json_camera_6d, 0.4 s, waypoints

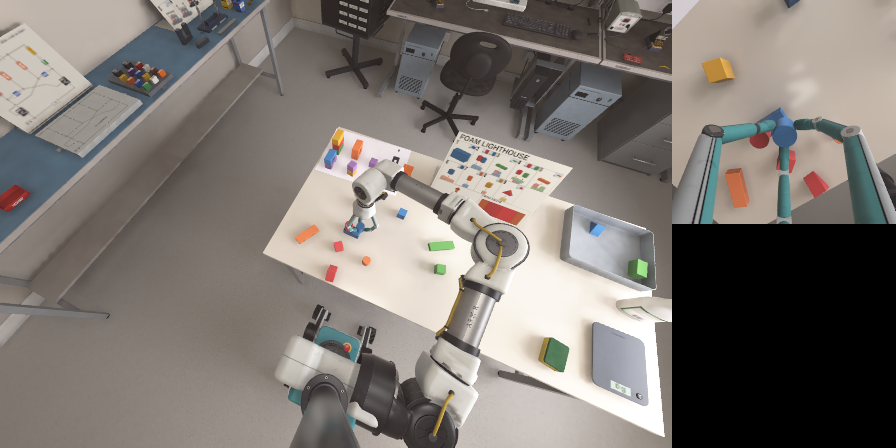R 98 10 971, 1 42 91, 0 91 -42, 30, tips 0 -20 199, 19 11 200, -19 11 200. Camera 988, 0 -42 -91
{"arm": {"position": [0.098, 0.010, 0.971], "rotation": [1.000, -0.007, -0.007, 0.004, 0.907, -0.420], "gripper": 0.030, "thumb": [0.000, -0.020, 0.199], "index": [0.019, 0.011, 0.200], "middle": [-0.019, 0.011, 0.200]}}

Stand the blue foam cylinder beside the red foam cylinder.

{"arm": {"position": [0.091, 0.016, 0.996], "rotation": [1.000, -0.013, -0.002, 0.011, 0.910, -0.414], "gripper": 0.015, "thumb": [0.000, -0.015, 0.198], "index": [0.013, 0.008, 0.198], "middle": [-0.013, 0.008, 0.198]}}
